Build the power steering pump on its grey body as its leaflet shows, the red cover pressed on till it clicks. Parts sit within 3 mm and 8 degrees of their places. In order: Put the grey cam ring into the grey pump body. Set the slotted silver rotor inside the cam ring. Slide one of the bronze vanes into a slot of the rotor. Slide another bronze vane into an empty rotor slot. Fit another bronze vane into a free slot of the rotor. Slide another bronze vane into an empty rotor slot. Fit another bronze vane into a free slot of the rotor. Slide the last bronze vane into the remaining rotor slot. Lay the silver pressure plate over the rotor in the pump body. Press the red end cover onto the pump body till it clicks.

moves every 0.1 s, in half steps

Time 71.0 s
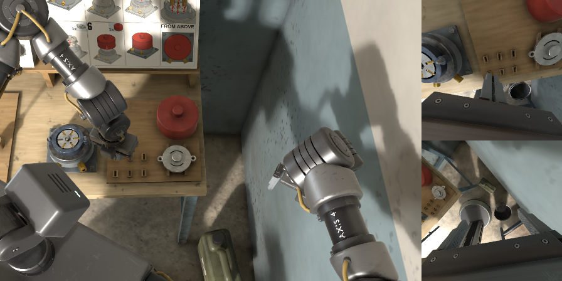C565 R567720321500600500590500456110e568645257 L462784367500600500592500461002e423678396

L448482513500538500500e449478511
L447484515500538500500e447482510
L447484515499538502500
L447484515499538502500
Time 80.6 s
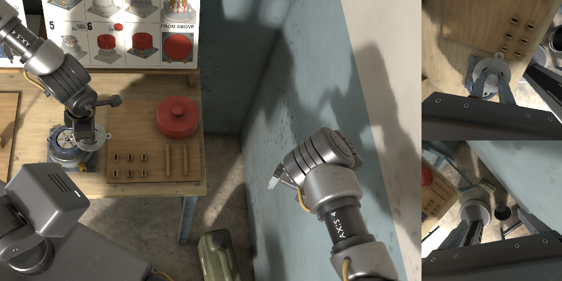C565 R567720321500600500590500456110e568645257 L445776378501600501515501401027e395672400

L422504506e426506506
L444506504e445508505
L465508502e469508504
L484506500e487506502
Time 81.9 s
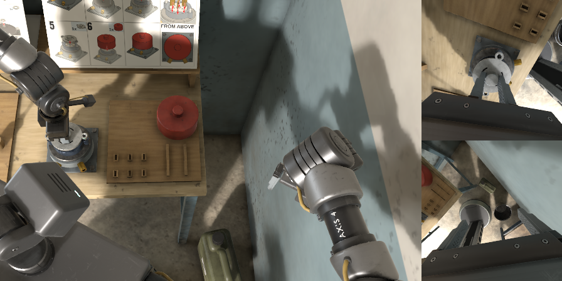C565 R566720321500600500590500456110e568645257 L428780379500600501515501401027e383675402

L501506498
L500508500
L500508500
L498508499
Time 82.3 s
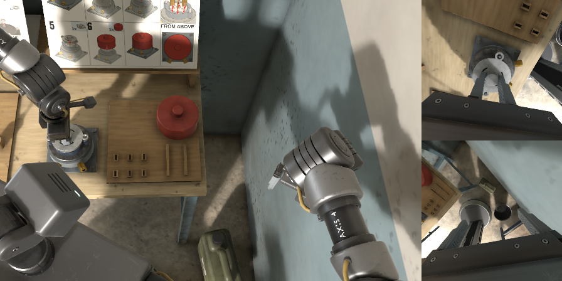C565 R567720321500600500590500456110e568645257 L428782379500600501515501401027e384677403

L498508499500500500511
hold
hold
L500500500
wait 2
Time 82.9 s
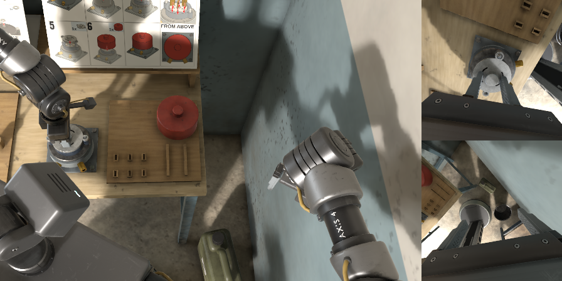C565 R566720321500600500590500456110e568645257 L428783379500600501515501401038e384678403

L500490500
L504482502
L520474506
L539470512500500500510e523472487
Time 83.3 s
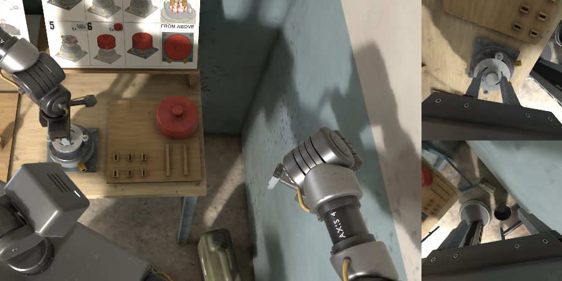C565 R566720321500600500590500456110e568645257 L429779379500600501515501401038e384676402

L566478524e546478490
L591490533e568494496
L603500537e581506498
L606504539e584512495
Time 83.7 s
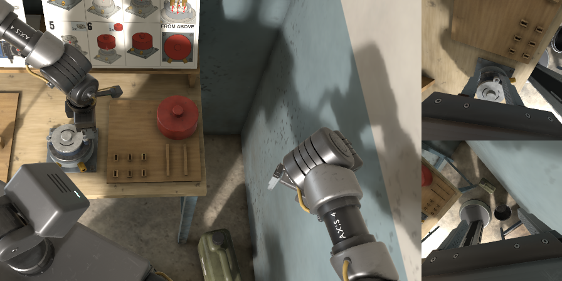C565 R566720321500600500590500456110e568645257 L444776384500600501515501401048e397674401

L606504539500500500500e584514491
L605504538e584516488
L605504538e585518484
L605506538e586520480
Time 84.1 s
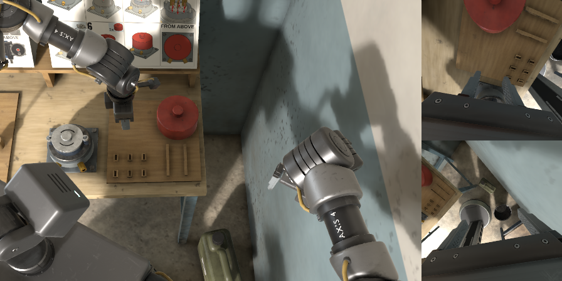C565 R566720321500600500590500456110e568645257 L469777394500600500515500401048e416677398

L606506539e588526475
L606506539e590526467
L603506537500500500500
L593504534
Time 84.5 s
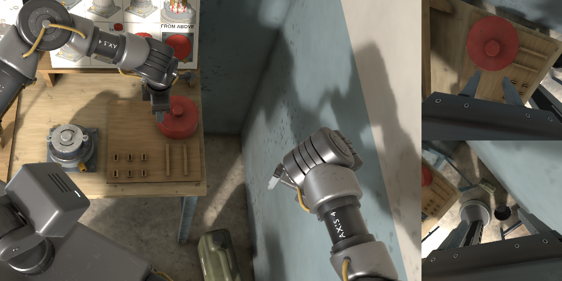C565 R567720321500600500590500456110e568645257 L489779401500600500515500401048e436683391

L570502526501500498500
L545502517
L519502510
hold
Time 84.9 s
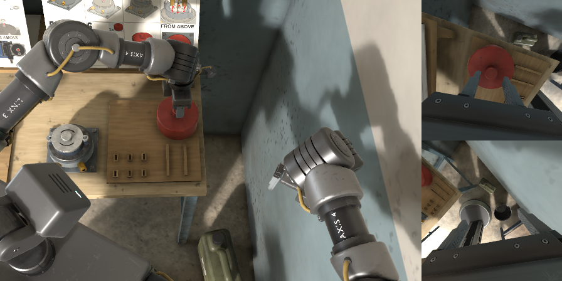C565 R567720321500600500590500456110e568645257 L503779406500600499515499401048e446687385

hold
hold
L500504500
L500512500
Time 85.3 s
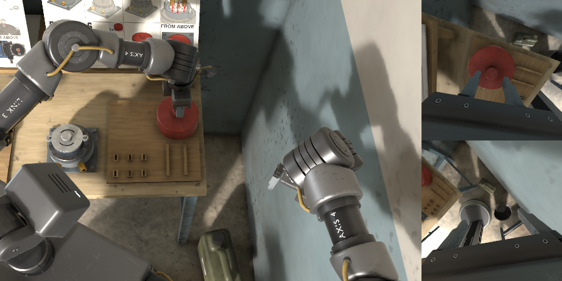C565 R567720321500600500590500456110e568645257 L503779406500600500515500401048e446688386

L500522500
L499528502e502528510
L499530502e502532510
L500528500
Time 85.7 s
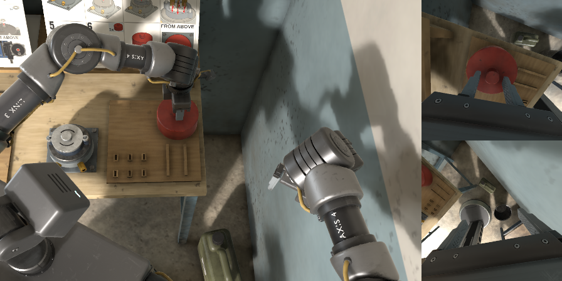C565 R567720321500600500590500456110e568645257 L503785406500600500515500401048e446693387

L498522499
L498512499
hold
hold
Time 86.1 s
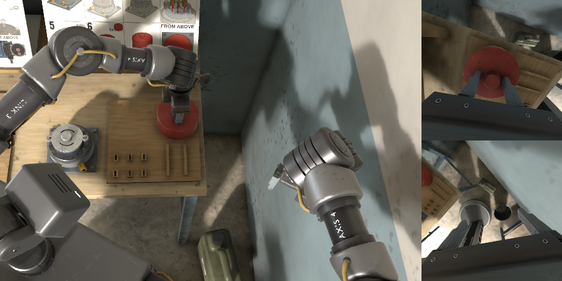C565 R567720321500600500590500456110e568645257 L503788406500600500515500401048e447695388

L500500500500500500460
L500500500500500500460
L500500500500500500460
hold
L500500500500500500467
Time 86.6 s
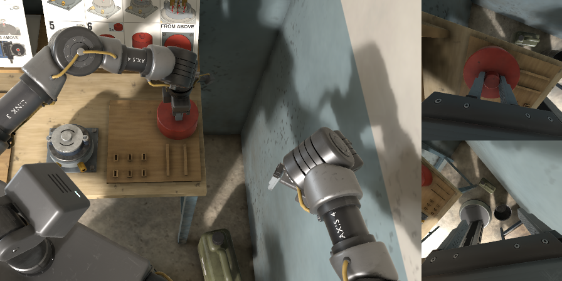C565 R567720321500600500590500456110e568645257 L503788406500600500515500401031e447695387

hold
L500498500
L498492499
L493482496
L473468490
L449460482
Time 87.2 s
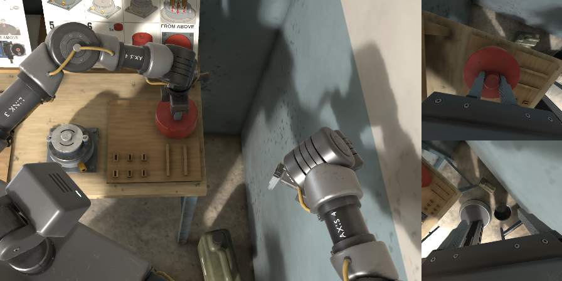C565 R567720321500600500590500456110e568645257 L501785405500600500515500401031e444692389

L426454474
L409454467
L401454465
L401456465
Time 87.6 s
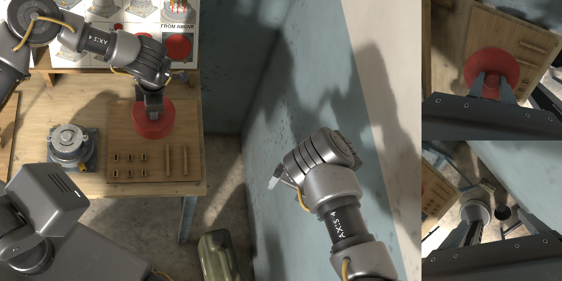C565 R566720321500600500590500456110e568645257 L483776399501600500515500401031e425681396

L401456465
L400456462
L398458462e407458505
L397460463e408460498
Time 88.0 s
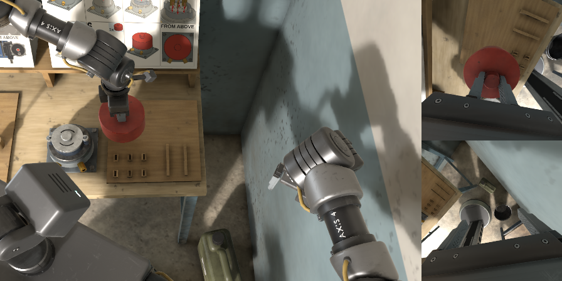C565 R567720321500600500590500456110e568645257 L462767391501600500515500401031e405673399

L399468464e409470497
L398476462e407480496
L398488462e410488495
L401498465e414496495
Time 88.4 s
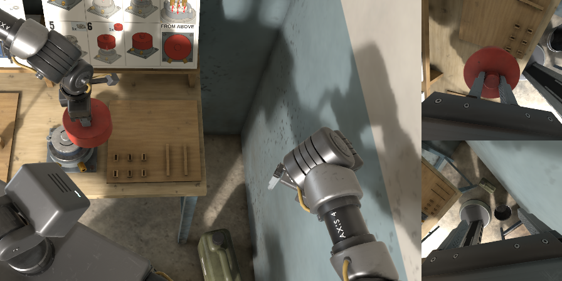C565 R567720321500600500590500456110e568645257 L443762384501600500515500401031e385668398

L422510472e437506498
L447518481e462512503
L473520490
L491518495
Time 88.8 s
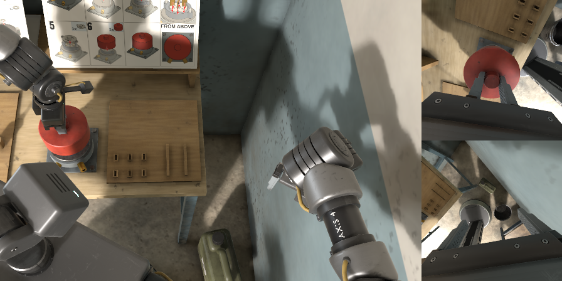C565 R566720321500600500590500456110e568645257 L428765379500600500515500401031e376670398

hold
hold
hold
hold
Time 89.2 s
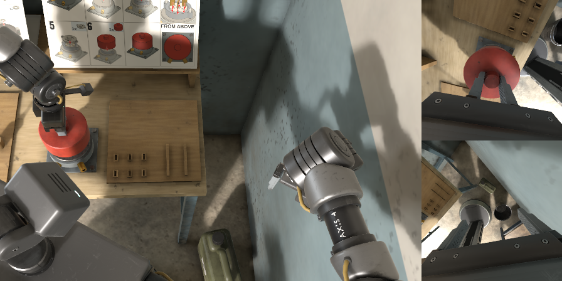C565 R566720321500600500590500456110e568645257 L428767379500600500515500401031e376671399

L500502500
L500504500
L501506498
L501508498
